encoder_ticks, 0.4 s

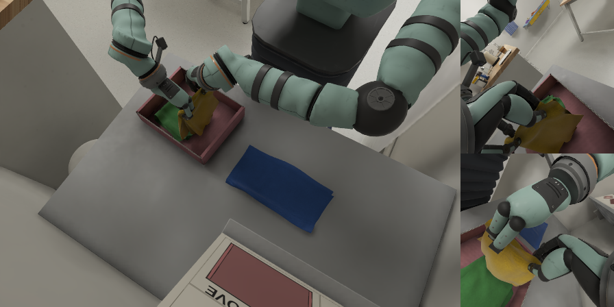R joints 44 51 -44 99 112 -78 -22, 445 -148 939, 0 0 -100, 6 100 0, 0, tips 14 35 102, 19 47 104, 3 48 104. L joints 78 18 -81 90 92 -51 8, 369 -146 939, 0 0 -100, 2 100 0, 0, tips 13 -35 103, 17 -47 105, 3 -47 104. Torso joints 315. Base. Camera 674 181 1598, -28 -23 -93, -57 82 -3
2554,2629,1550,3176,3320,1158,1792,0,14,35,102,19,47,104,3,48,104,2934,2255,1126,3068,3098,1462,2136,0,13,-35,103,17,-47,105,3,-47,104,315,0,0,2048

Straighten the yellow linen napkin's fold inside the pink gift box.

2583,2602,1532,3180,3300,1160,1835,0,15,47,97,17,38,100,4,45,103,2931,2309,1130,3123,3107,1455,2137,0,15,-48,98,16,-36,101,4,-43,102,315,0,0,2048
